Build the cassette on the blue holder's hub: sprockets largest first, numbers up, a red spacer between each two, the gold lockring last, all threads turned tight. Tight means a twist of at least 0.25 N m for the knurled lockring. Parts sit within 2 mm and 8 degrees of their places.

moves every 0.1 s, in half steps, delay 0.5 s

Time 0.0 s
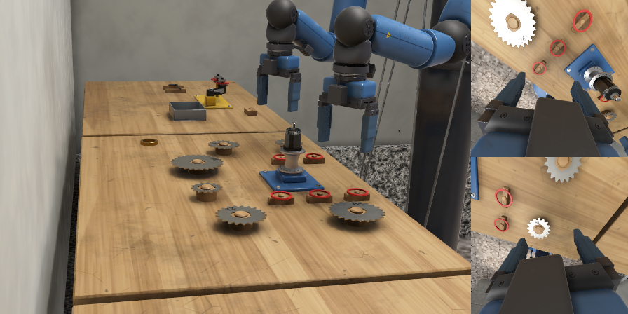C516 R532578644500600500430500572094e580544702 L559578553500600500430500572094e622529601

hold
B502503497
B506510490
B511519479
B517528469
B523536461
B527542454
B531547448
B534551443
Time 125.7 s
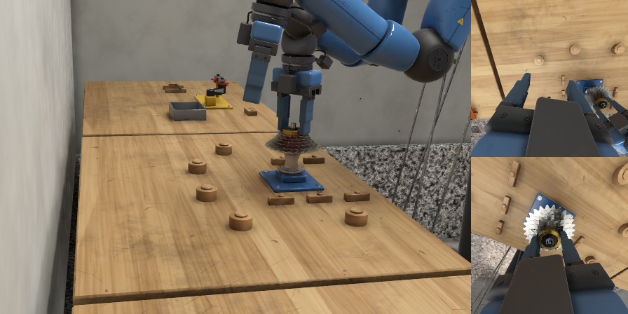C516 R536577576500600501435500576044e589536633 L511550523482598496504504600074e591530538

R498500500500564502500
R498500500500552502500
R498500500500550500500
R498500500500552500500
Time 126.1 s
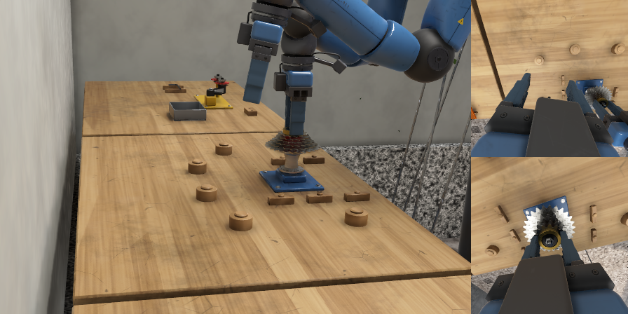C516 R536577576501600500509500600044e589536633 L511550523482598496504504600074e591530538

R498500500500552500500
R498500500500552500500
R498500500500550500500
R500500500500538500500
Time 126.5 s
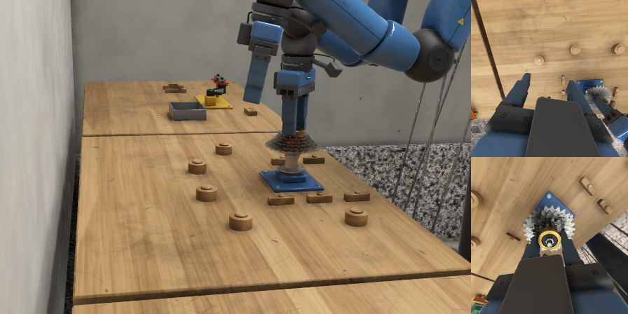C516 R536577576500600500551500586044e589536633 L511550523482598497504504600074e591530538

R500500500500526502500
R500500500500496500500
hold
hold
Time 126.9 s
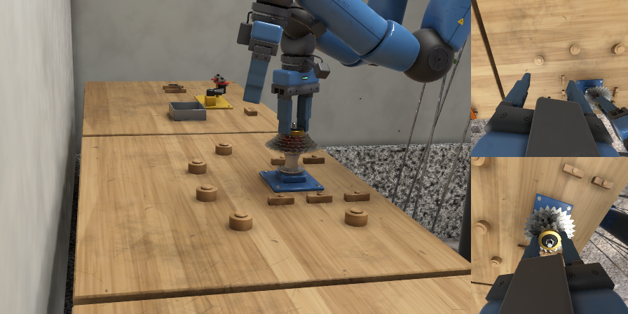C516 R536577576501600500580499560044e589536633 L511550523482598497504504600074e591530538

hold
hold
R500500500500512500500
R500500500500528500500
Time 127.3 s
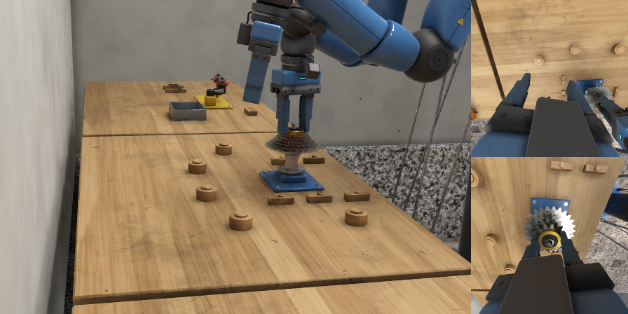C516 R536577576501600500588500548043e589536633 L511550523482598497504504600074e591530538

R500500500500540500500
R500500500500542500500
R500500500500540500500
R500500500500540500500
R500500500500542500500
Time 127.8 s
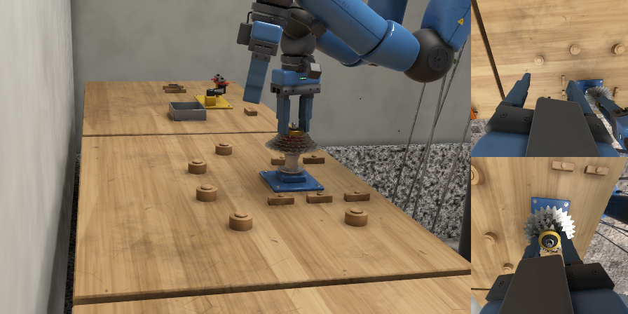C516 R536577576501600500590500543043e589536633 L511550523482598497504504600074e591530538

R500500500500542500500
R500500500500540500500
R500500500500542500500
R500500500500542500500
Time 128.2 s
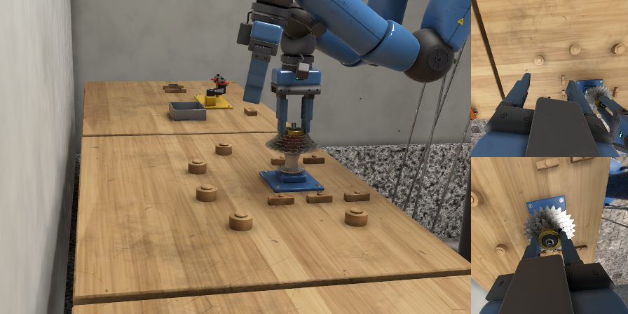C516 R536577576501600500598500520043e589536634 L511550523482598497504504600074e591530538

R500500500500540500500
R500500500500540500500
R500498500500536500516
R500498500500522500500
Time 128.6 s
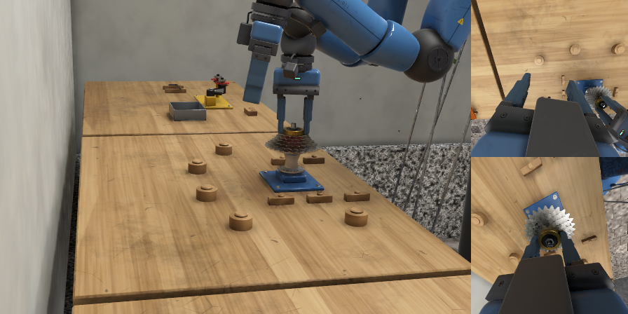C516 R536577576500600499600500492044e589536634 L511550523482598497504504600074e591530538

hold
hold
hold
hold
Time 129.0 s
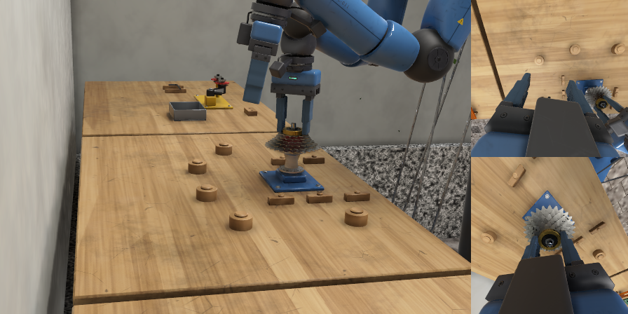C516 R536577576500600499592500462044e589536634 L511550523482598497504504600074e591530538

hold
hold
R499490506500496500500
R498480518500490502500
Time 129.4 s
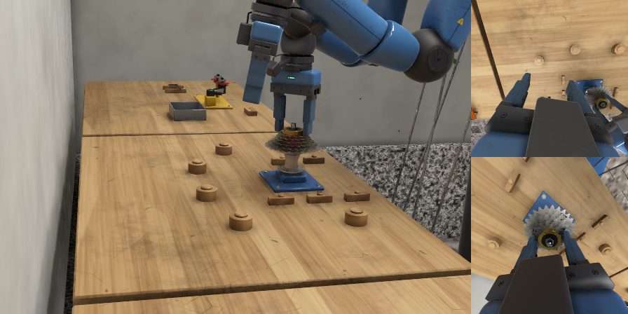C516 R536577576500600499589500453060e589536634 L511550523482598497504504600074e591530538

R493472541498476504500
R486468565498460504534
R482474586500448504500
R478486600502440504500
R477496606502436504500
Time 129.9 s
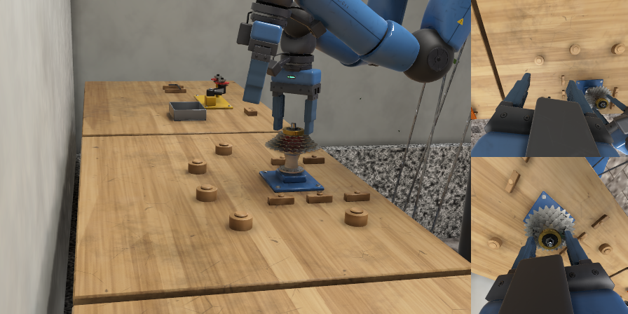C516 R536575577500600499589500455060e589536634 L511550523482598497504504600074e591530538

R478504602504438502500
R480514586506446501500
R484520569506458499500
R491520541505474495500
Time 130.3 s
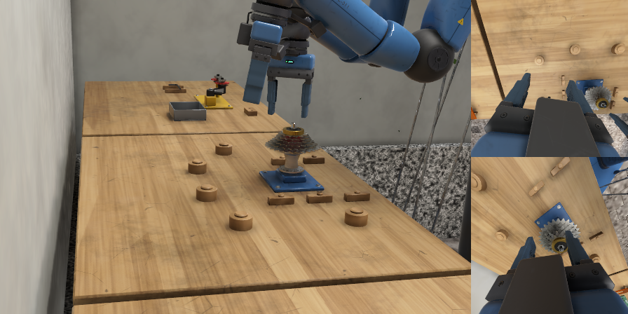C516 R533570590498600497598502481070e592537640 L511550523482598497504504600074e591530538

R496514518503488494500
hold
R500502500
hold
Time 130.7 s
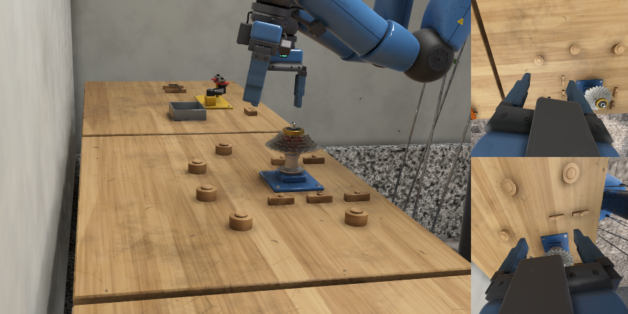C516 R528571614497600498595503530094e598538647 L511550523482598497504504600074e591530538

hold
hold
hold
hold
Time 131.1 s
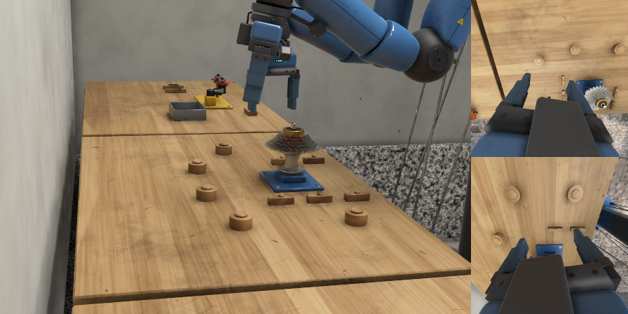C516 R527574618500600499592500539094e597538647 L511550523482598497504504600074e591530538

hold
hold
hold
hold
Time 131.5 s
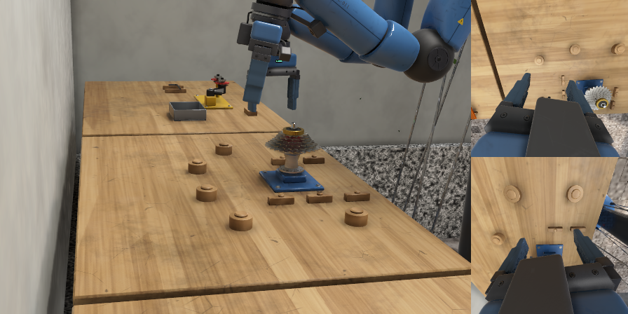C516 R527574618500600500592500538094e597538647 L511550523482598497504504600074e591530538

hold
hold
hold
hold
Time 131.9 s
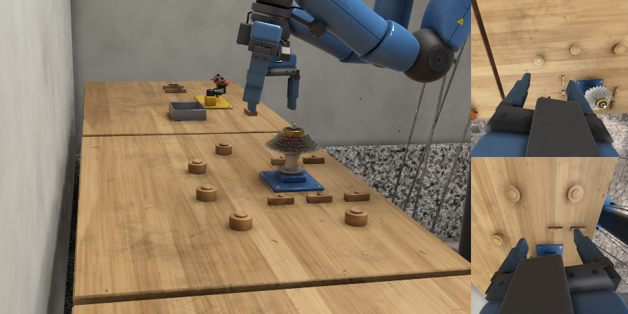C516 R527574618500600500592500538094e597538647 L511550523482598497504504600074e591530538

done
